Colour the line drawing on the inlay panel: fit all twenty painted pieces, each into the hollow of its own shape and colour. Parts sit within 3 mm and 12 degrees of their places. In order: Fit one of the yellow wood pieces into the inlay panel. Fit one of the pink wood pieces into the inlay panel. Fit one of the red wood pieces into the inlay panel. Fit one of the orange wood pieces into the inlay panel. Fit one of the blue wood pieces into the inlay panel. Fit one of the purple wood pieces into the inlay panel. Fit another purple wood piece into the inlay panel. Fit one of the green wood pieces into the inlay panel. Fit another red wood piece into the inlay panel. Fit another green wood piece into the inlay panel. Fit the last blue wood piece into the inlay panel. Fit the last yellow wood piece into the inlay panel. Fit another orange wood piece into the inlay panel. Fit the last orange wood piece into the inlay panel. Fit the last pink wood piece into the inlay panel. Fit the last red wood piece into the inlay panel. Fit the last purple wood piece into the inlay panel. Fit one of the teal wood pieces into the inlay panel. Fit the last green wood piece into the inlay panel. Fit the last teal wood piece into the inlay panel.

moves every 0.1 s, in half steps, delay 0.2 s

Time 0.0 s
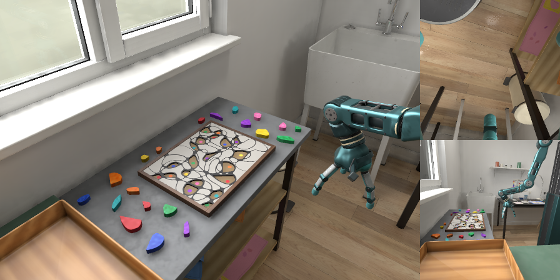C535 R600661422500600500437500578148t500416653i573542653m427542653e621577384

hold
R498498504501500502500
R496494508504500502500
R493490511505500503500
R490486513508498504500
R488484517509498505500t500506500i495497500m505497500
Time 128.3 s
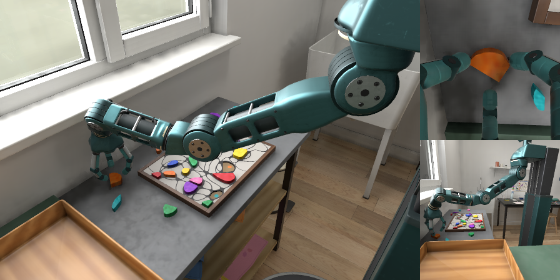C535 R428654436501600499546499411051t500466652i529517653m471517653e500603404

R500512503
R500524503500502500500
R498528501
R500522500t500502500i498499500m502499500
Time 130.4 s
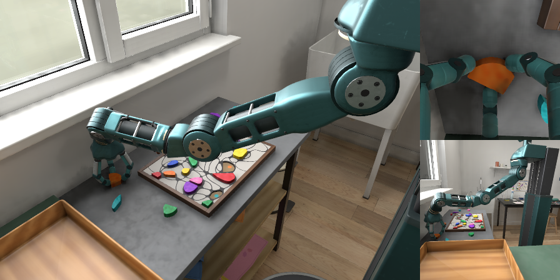C535 R428661436500600500545500411039t500473652i524514652m476514652e500603404

R525452490
R552468482
R574480477
R583484483
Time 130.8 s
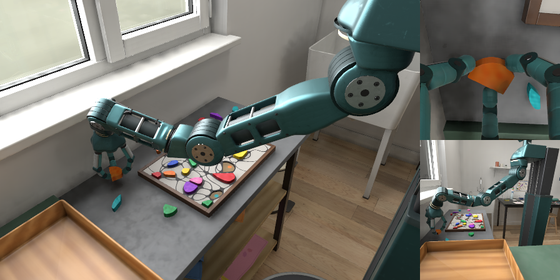C535 R432653435500600500545500411039t500473652i524514652m476514652e502605403

R581488515499506498500
R577492546499512498500
R586496547499514498500
R599500529499514498500
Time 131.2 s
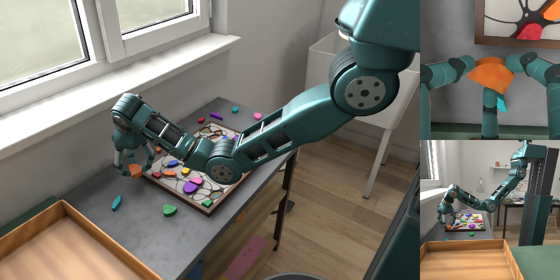C535 R448649435499600500542500409039t500473652i524514652m476514652e512619402

R608500517500514497500
R610500513500514497500
R610500513500514497500
R610502513499516498500
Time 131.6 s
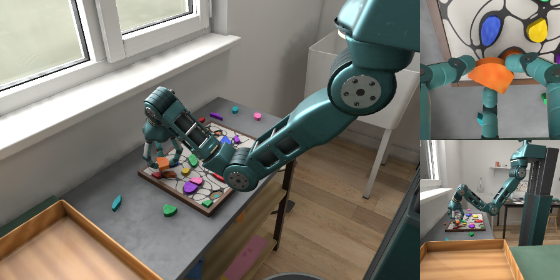C535 R469649441499600500533500406039t500473652i524514652m476514652e524627404

R608502514499518498500
R608502514500518497500
R607504512500520497500
R604508512500522497500
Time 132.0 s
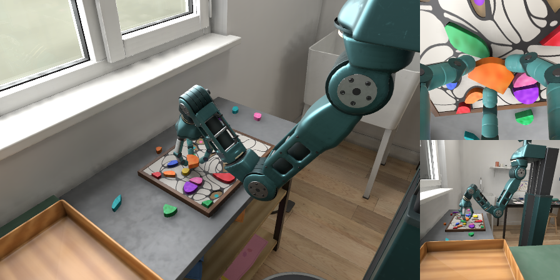C535 R492649444499600499522500402039t500473652i524514652m476514652e537635404

R588516512499520498500
R569522509499516498500
R545524505502512499500
R524522501502508499500
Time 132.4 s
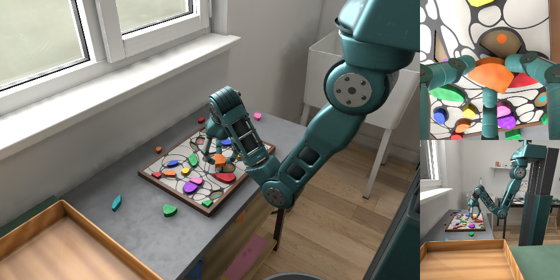C535 R512651446499600499507499400039t500473652i524514652m476514652e550640402

R510514500
hold
Ri495498498m505499498
Ri495498498m505499498
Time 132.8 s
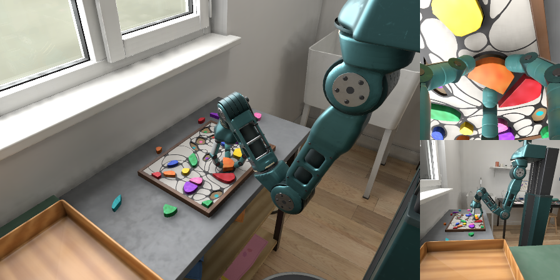C535 R517655447500600500502500400039t500473652i524514652m476514652e555642399

Ri495498499m505499499
R500500503500498500500i495498499m505499499
R500502503
R501504502500498500500i495498498m505499498
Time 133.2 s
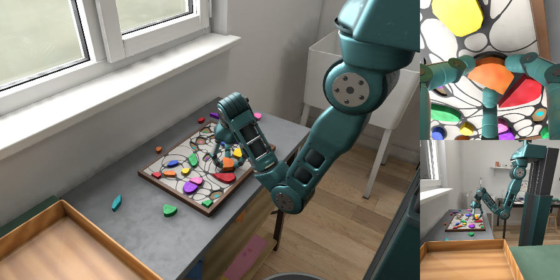C535 R517655447500600500503500400039t500473652i524514652m476514652e555642398

R500506500i495498498m505499498
R500508500i495498498m505499498
R500506500i495498499m505499499
Rt500501500i495498499m505499499
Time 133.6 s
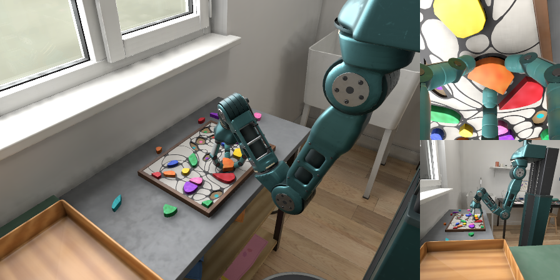C535 R517656447500600500504500400039t500473652i524514652m476514652e556642398

Ri495498499m505499499
R500502500i495498498m505499499
Ri495498498m505499499
Ri495498498m505499499
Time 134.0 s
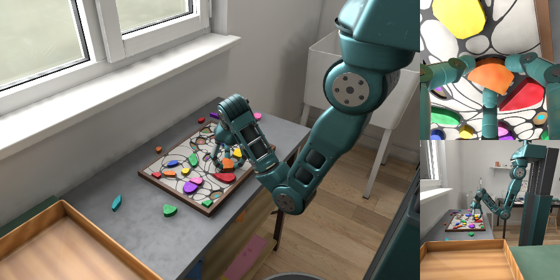C535 R517656447500600500504500400039t500473652i524514653m476514652e556642398

R500498500i495498498m505499499
R500494500i495498499m505499499
R502494499500502500500i495499499m505499499
R503498498500504500500i495499499m505499499
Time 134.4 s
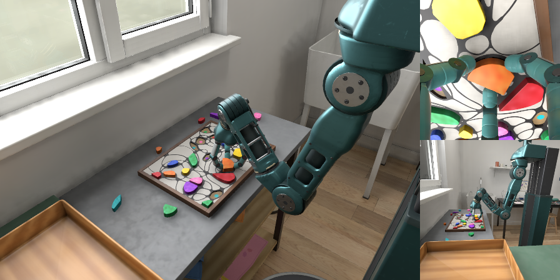C535 R517656447500600500504500400039t500473652i524514652m476514652e556642398

Ri495499498m505499498
R500502500500502500500i495499498m505499498
R500504500i495499498m505499498
R500506500i495499499m505499499
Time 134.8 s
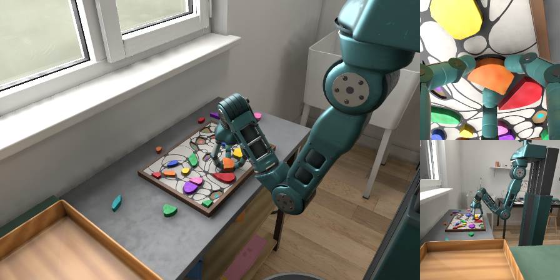C535 R517656447500600500502500400039t500473652i524514652m476514652e556642398

Ri495499499m505499499
Ri495499499m505499499
Ri495499499m506498499
Ri495499498m505499498
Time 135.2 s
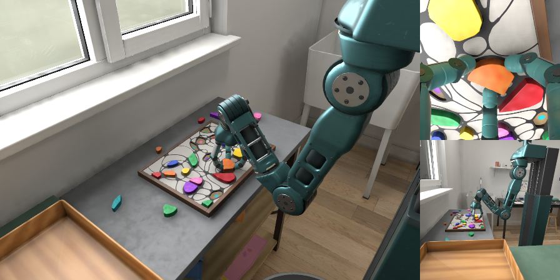C535 R517657447500600500502500400039t500473652i524514652m475514652e556642398

Ri496499499m504499499
Ri499500500m501500500
Rt500499500i501500500m499500500
Rt500498500i501501500m499501500
Rt500497500i502501500m498501500
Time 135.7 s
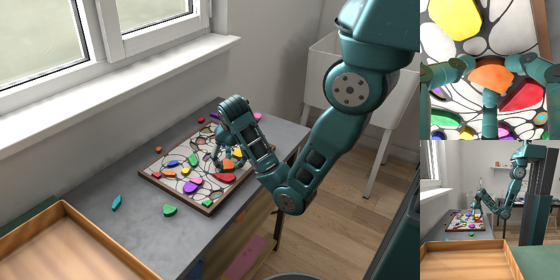C535 R517657447500600500502500400040t500473652i524514653m475514653e556642398

Rt500497500i502501500m498501500
Ri502501500m498501500
hold
hold
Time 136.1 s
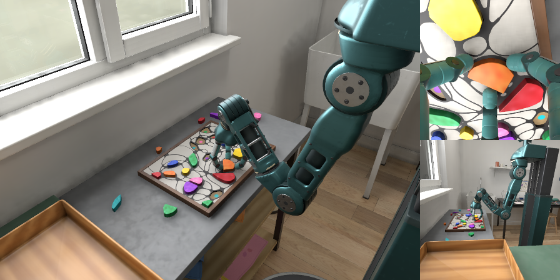C535 R517657447500600500502500400045t500469652i526515653m473516653e556642398

hold
R494476502500498500500
R485454507500496500500
R451460521500488500500
R416480536500480500500t500502500i497499500m503498500
R397492544500476500500t500504500i496497500m505497500
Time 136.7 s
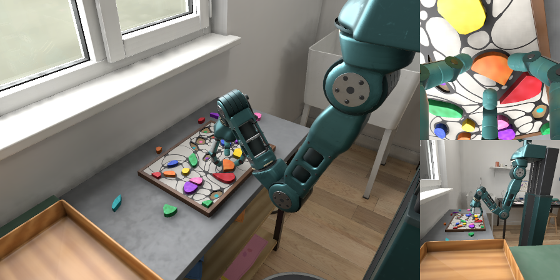C535 R516652448500600500503500400047t500469652i527516653m472516653e553641401

R394498546500476500500t500504500
R392500544500476500500t500504500i496497500m505497500
R394498543501478502500t500504500i496497500m505497500
R395500545502480503500t500504500i496498500
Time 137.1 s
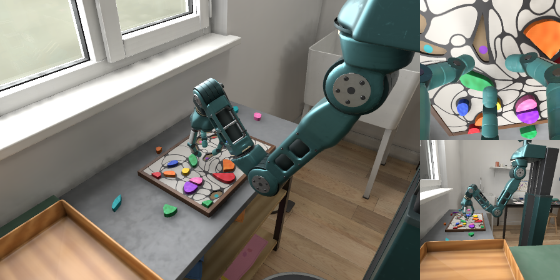C535 R496649456501600499519499402039t500472652i524514653m476514653e539634409

R394502546502480503500i496498499m504498499
R397508544500482503500t500506498i492495497m508496497
R406514539500484503500t500501500i498499499m502499499
R427524530501488502500i502501501m498501501
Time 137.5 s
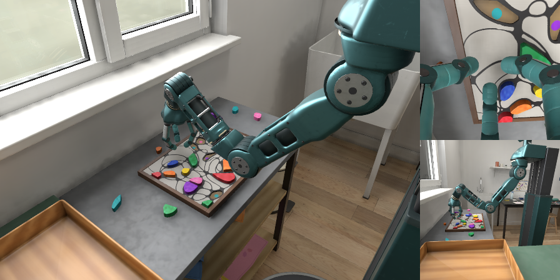C535 R474649465501600499534499406029t500477652i520511652m481511653e526625416

R451528521502492503500
R476520511
R492508503
hold
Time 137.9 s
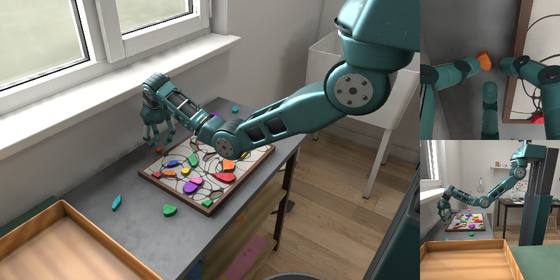C535 R458654471501600499542499409026t500478652i518511652m482510652e518615421

hold
R500512500500502500500
R498524501500504500500
R500526500
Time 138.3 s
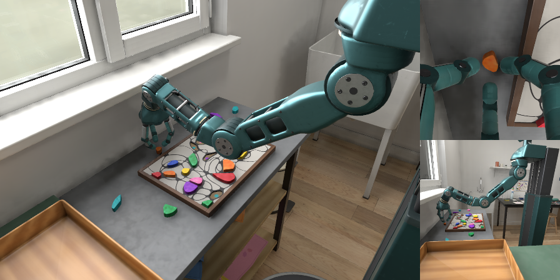C535 R457655472500600500542500409028t500478652i519511652m481511653e518615421

R500522500t500502500i498499500m502499500
R500516500i496498499m504498499
R500508500t500503499i495497498m505497498
R500504500t500501500i499499499m501499499
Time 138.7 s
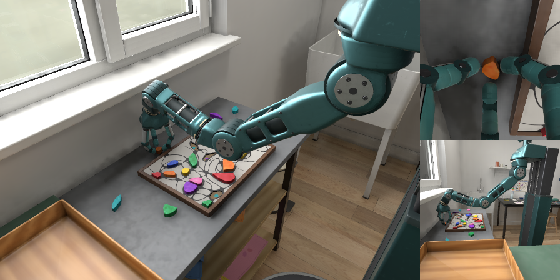C535 R457659472500600499541500409027t500478652i519511653m481511653e518616421

Ri501500501m499501501
Rt500499501i501501501m499500501
Rt500502499i497498499m503498499
hold
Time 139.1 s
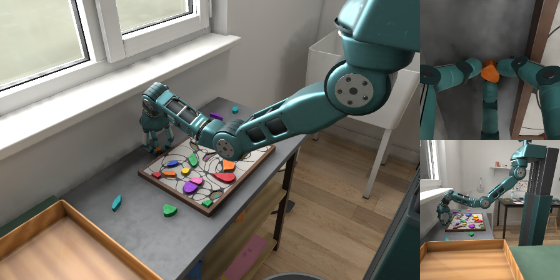C535 R457661472500600500541500409022t500480652i517510652m484509652e518616420

Rt500504500i497498500m503498500
Rt500499501i501500501m499500501
Rt500501500i498499499m503499499
Rt500501499i497498498
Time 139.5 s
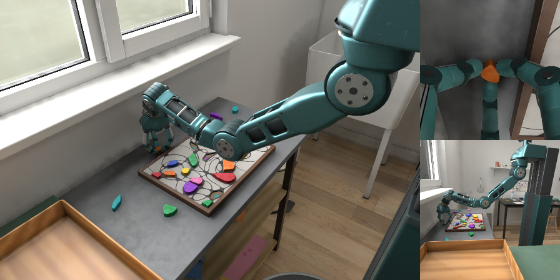C535 R457661472500600500541500409018t500482652i515509652m486508652e518616420

Rt500503499i496497498m504498498
Rt500503499
hold
hold
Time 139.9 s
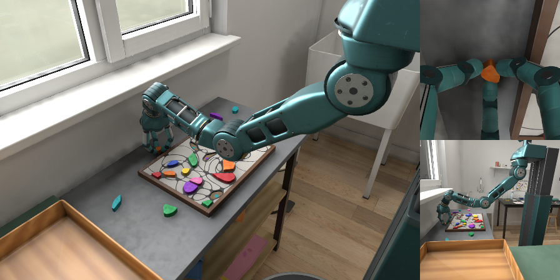C535 R457661472500600500541500409017t500482652i515508652m486508652e518616420

R503474498
R509450493
R535448473m504498499
R556464458
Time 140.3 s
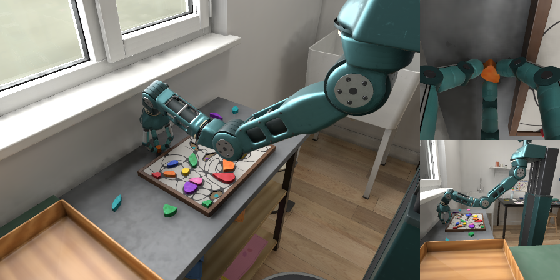C535 R457657472500600500541500409017t500482652i514508652m486508652e518616420

R534480476
R498490501
R486498511
hold
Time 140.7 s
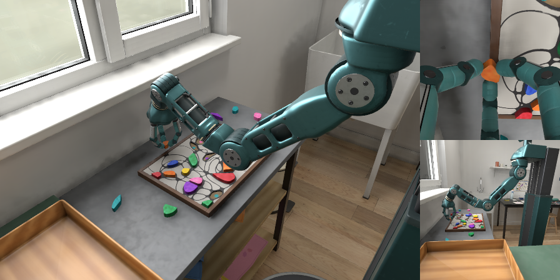C535 R465650466499600500541500409017t500482652i515508652m486508652e522621417

hold
hold
hold
hold
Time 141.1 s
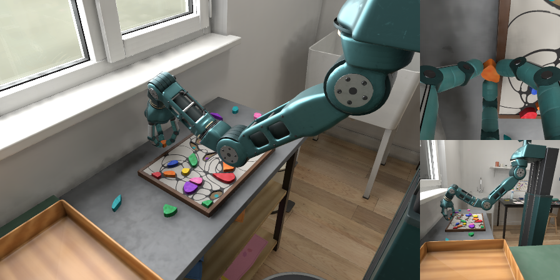C535 R463650467500600499541500409017t500482652i515508652m486508652e521619419

R498496501
R500482500e500482500
R500464500e500464500
R500450500e498454501
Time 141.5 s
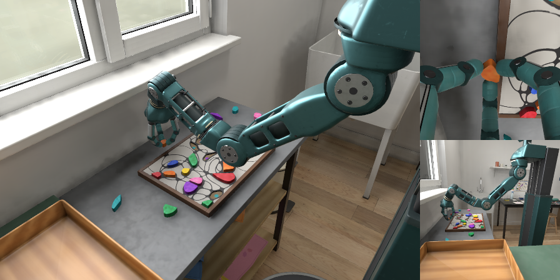C535 R463650468500600500541500409017t500482652i515508652m486508652e521619419

R502448499e496454501
R500450500e497456500
R500462500e500458500
R500478500e503466498
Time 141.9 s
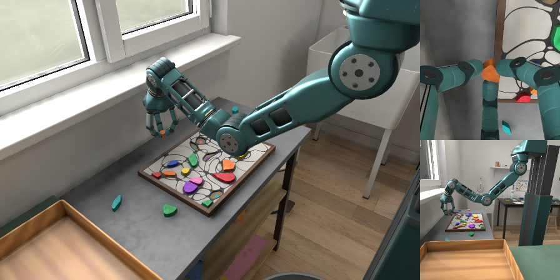C535 R463639467500600500541500409017t500482652i515508652m486508652e520611419

hold
hold
hold
hold
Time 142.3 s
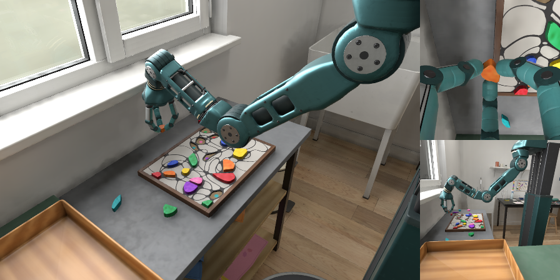C535 R463635467500600499541500409017t500482652i515508652m486508652e521604419

hold
R520502512500518500500
R543506525500540500500
R565512538500558500500
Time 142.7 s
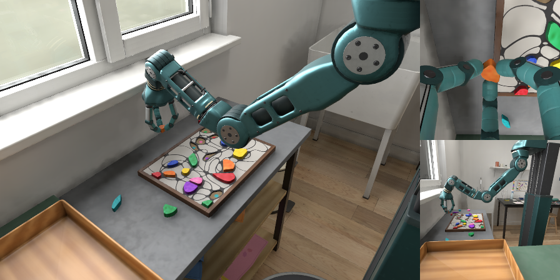C535 R463635468500600500540500408017t500482652i515508652m486508652e521604419

R577516546500570500500
R584520551499578498500
R585524553500580497500
R587528551500580497500
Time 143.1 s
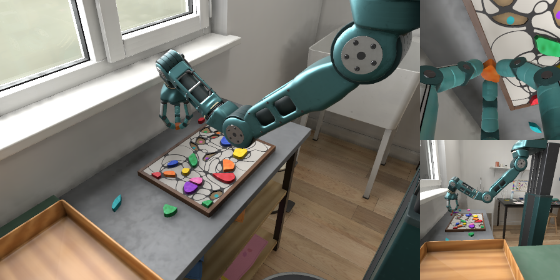C535 R477638476499600499496499400017t500482652i515508652m486508652e524606421

R585532550500578497500
R581534548502576499500
R574538546500572500500
R564542539500560500500
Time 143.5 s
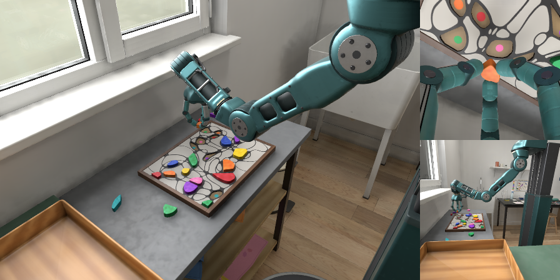C535 R495644487500600500442499419017t500482652i515508652m486508652e529606427

R549540530500548497500m505498497
R533532520500532497500
R521522511500520500500
R509512505500510500500
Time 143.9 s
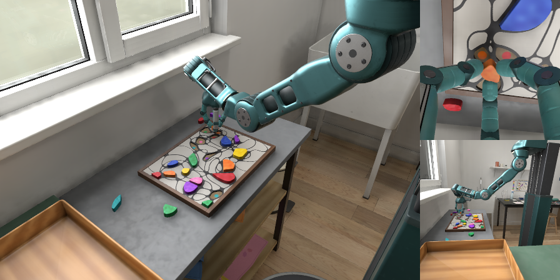C535 R508653495500600500414500449017t500482652i515508652m487508652e533603434

R504504502m504499498
hold
hold
R499500498
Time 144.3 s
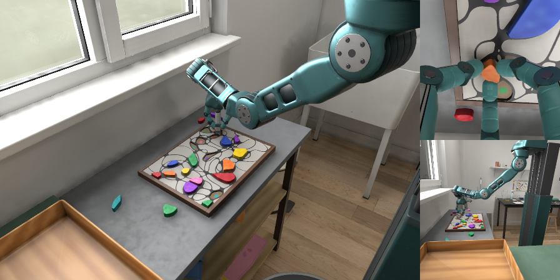C535 R510655496500600499411500455017t500482652i515508652m487508651e534602436

R499500498500498500500
R499504498
R499506498
R500506500
R500506500
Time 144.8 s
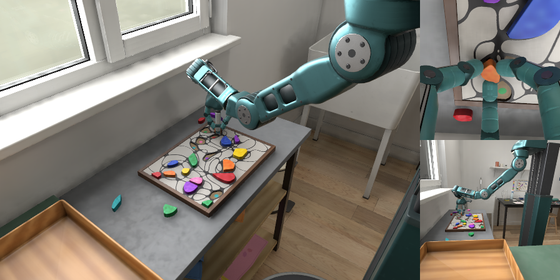C535 R510656496500600499411500454017t500482652i515508652m486508651e534602435

hold
hold
hold
Rt500501500i498499500m502499500
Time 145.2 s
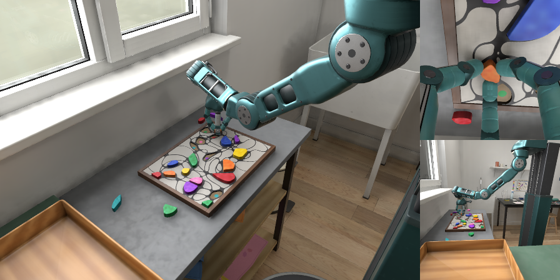C535 R510657496500600499411500454017t500482652i515508652m486508651e534602435

Rt500501500i499500500m501500500
Rt500499500i501500500m499500500
Rt500498500i501501500m499501500
Rt500497500i502501500m498501500
hold
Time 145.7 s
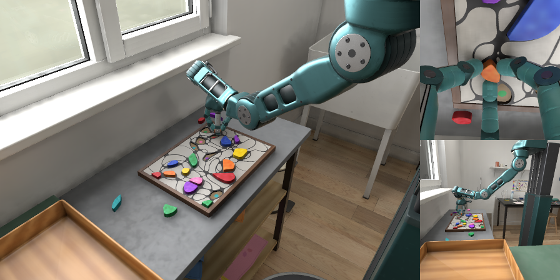C535 R510657496500600499411500454019t500482652i515509652m486508652e534602435

hold
hold
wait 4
R500472500
R504444505
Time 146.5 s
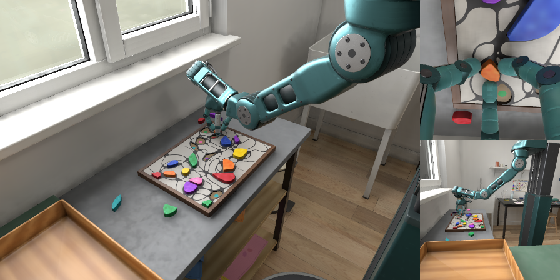C535 R510657496500600499411500454023t500479652i517510652m484509652e534602435

R523428520500504500500i501501500m498501500
R550430537500510500500t500498500i503502500m497502500
R572448553500512500500t500492500i508504500m492505500
R584470564500514500500t500492500m492505500
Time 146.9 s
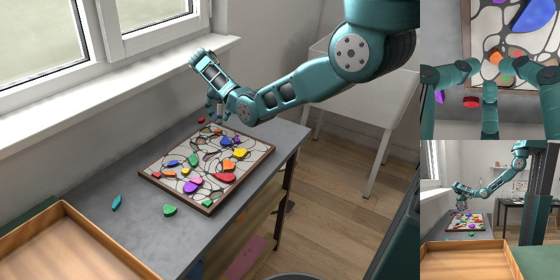C535 R513645498500600500410500456024t500479652i518510652m483510652e534601437

R592488568500514500500i506503500
R591494570500514500500
R589498567500512500500t500499500
R585498563500512500500
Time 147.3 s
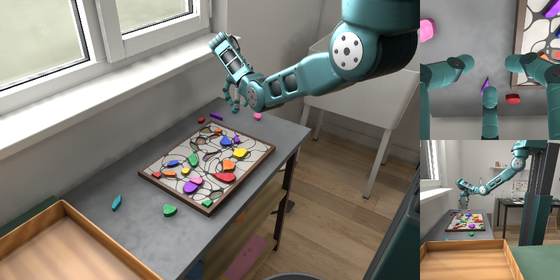C535 R531640512500600500406500465041t500471652i525514652m475514652e541596446

R573500554502510499500
R558500544502508499500
R533500525
hold
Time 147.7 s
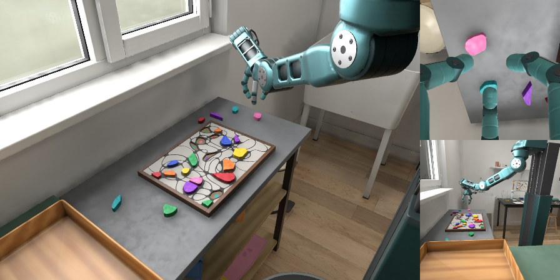C535 R547639525500600499404499473043t500470652i526515652m475515652e549587456

hold
hold
hold
hold
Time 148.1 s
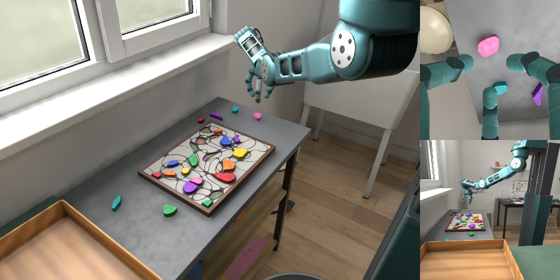C535 R550639527500600499404500474043t500470652i526515652m475515652e551583459

R500504500
R500518500e500518500
R500534500e500536500
R500548500e500546500
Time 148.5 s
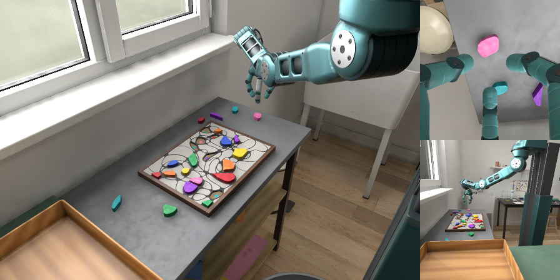C535 R550640527500600500404500474043t500470652i526515652m475515652e551584459

R500552500e500544500
R500548500e500542500
R500538500e500542500
R500524500e500536500
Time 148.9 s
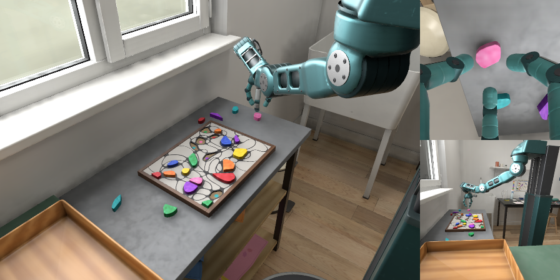C535 R550650527500600500404500474043t500470652i526515652m475515652e551592459

hold
hold
hold
hold
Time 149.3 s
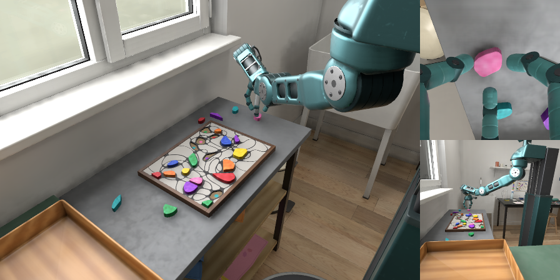C535 R550655527500600500404500474043t500470652i526515652m475515652e551599459

hold
R499512498500502500500
R500524497
R500526497
R500522500t500502500i498499500m502499500
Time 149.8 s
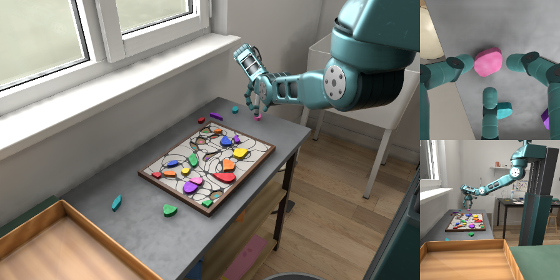C535 R550655527500600500403500474043t500470652i526515652m475515652e551599459

R500516500t500502499i497498499m503498499
R500510500t500503499i496497499m504498499
Rt500501500i499500500m501500500
Rt500502500i497498500m502499500
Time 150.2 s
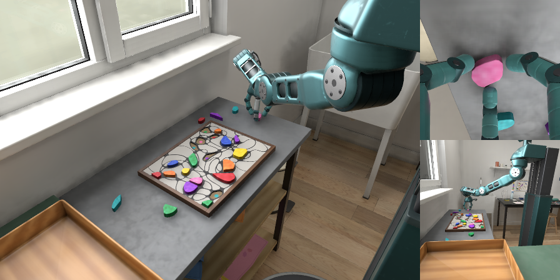C535 R550660526500600500403500474040t500472652i524514652m476514652e551599459

Rt500500501i501501501m499501501
R500500500t500504501i497498501m503498501
Ri496498501
Rt500505500m504498500
Rt500503499i497498499m503498499
